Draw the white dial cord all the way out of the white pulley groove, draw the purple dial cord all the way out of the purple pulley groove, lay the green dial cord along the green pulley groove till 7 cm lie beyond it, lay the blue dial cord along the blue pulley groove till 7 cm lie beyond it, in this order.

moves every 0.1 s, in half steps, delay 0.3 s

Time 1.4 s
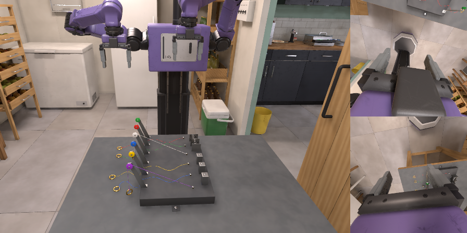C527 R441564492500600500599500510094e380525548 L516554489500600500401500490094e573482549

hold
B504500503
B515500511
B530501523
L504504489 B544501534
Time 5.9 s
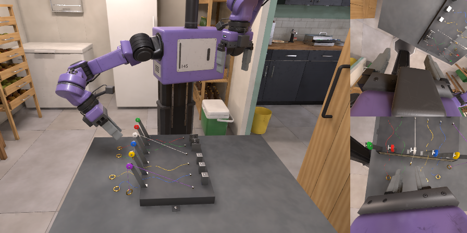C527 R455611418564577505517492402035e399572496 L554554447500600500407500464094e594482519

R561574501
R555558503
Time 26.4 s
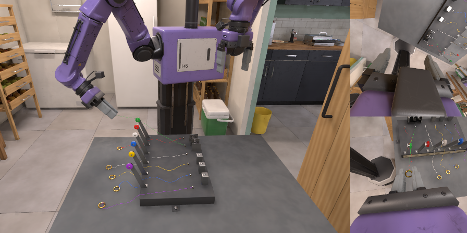C527 R445605446572570493506483402021e447494460 L554554448500600500407500464094e594482519

R584574504e494538472
R593556506e506524478
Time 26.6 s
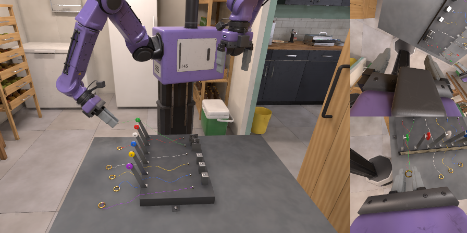C527 R447613445572569493506483402021e443499457 L554554447500600500407500464094e594482519

R586536504e512512486
R571522503
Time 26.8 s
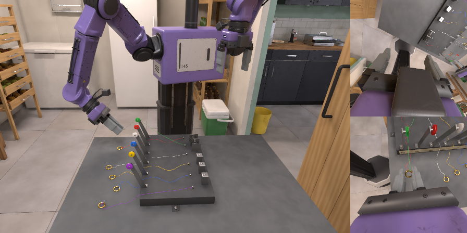C527 R453620445571570492506483402021e442502455 L554554447500600500407500464094e594482519

R545510503
hold
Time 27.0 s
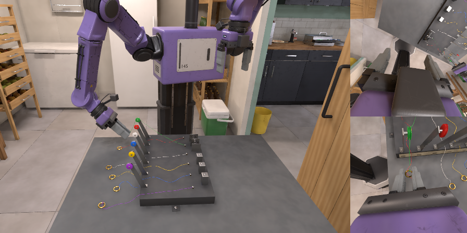C527 R460623445571570492506483402021e443504453 L554554447500600500407500464094e594482519

hold
hold
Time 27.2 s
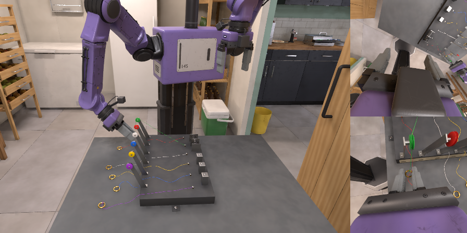C527 R465624445571570492506483402021e444504453 L554554447500600500407500464094e594482519

hold
R500500500500500500513
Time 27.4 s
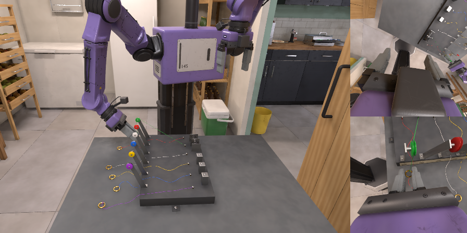C527 R466624446571570492506483402021e444504453 L554554448500600500407500464094e594482519

hold
hold
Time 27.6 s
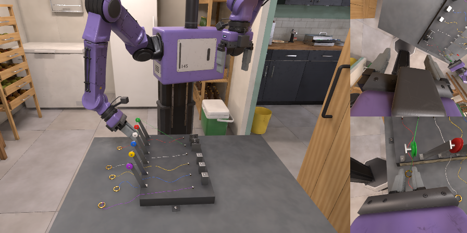C527 R466624446571570492506483402021e444504453 L554554447500600500407500464094e594482519

R500500500
hold
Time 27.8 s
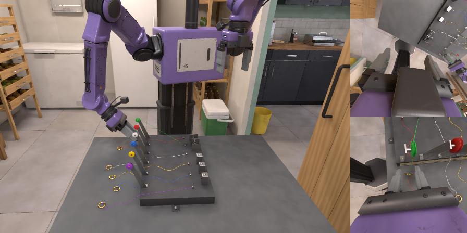C527 R466624446571570492506483402034e444504453 L554554447500600500407500464094e594482519

hold
hold
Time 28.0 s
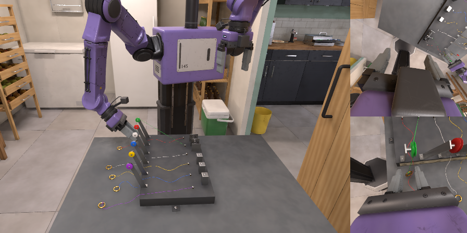C527 R466624446571570492506483402034e444504453 L554554447500600500407500464094e594482519

R486496501
R468492497
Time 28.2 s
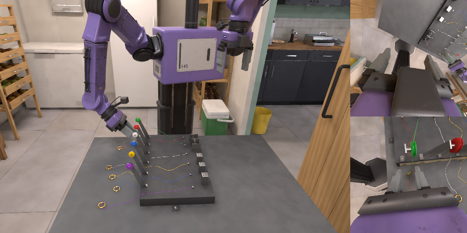C527 R466624446571570492506483402034e444504453 L554554447500600500407500464094e594482519

R435486487501500504500
R414482470502498509500e504496502
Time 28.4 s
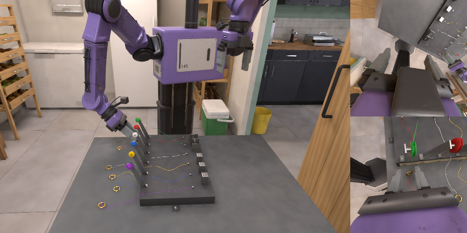C527 R466624446571570492506483402034e444504453 L554554447500600500407500464094e594482519

R423486436503496520500e535492493
R447494399503494533500e569494482
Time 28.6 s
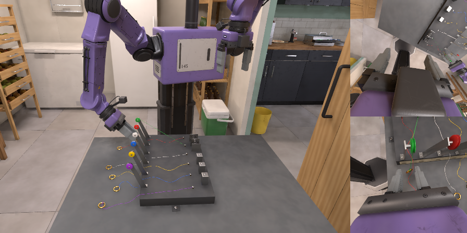C527 R462624445571570492506483402034e443504454 L554554447500600500407500464094e594482519

R481504371506492544500e599498474
R504508355505492549500e619506471
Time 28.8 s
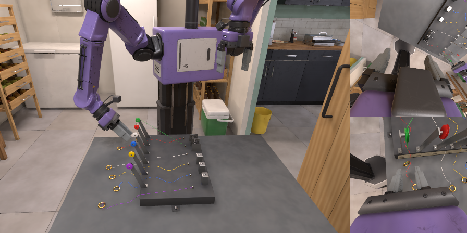C527 R455622442568573493507484402034e444503454 L554554448500600500407500464094e594482519

R519512351505492552500e628520469
R524512350503492553500e632534471
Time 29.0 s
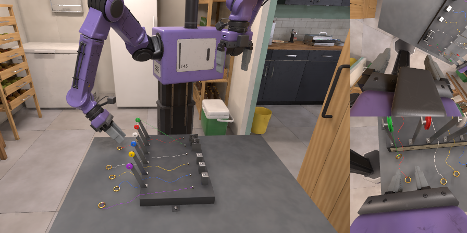C527 R452622433561579495511486402034e451503452 L554554448500600500407500464094e594482519

R526512351502492552500e628550472
R526512351503492550500e619564474
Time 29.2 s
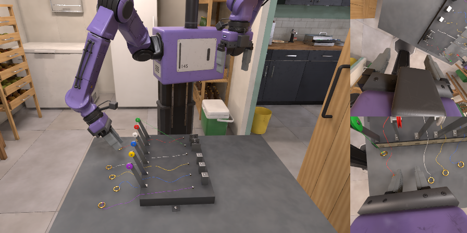C527 R453623419547588499516490402034e460504449 L554554447500600500407500464094e594482519

R526512354504492548500e603576476
R526512364503494543500e583582476
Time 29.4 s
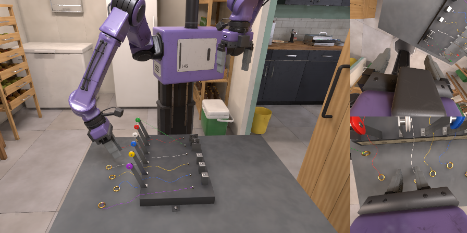C527 R454624411538593500518493402034e470507447 L554554447500600500407500464094e594482519

R524512390502496532500
R519512420
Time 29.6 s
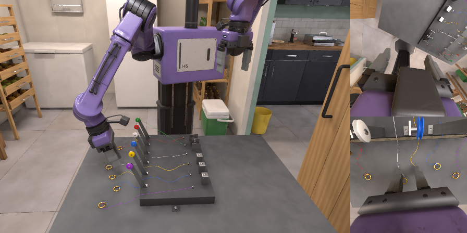C527 R456625400526597502521497402034e478512445 L554554448500600500407500464094e594482519

R512510450
R505506471498500504500
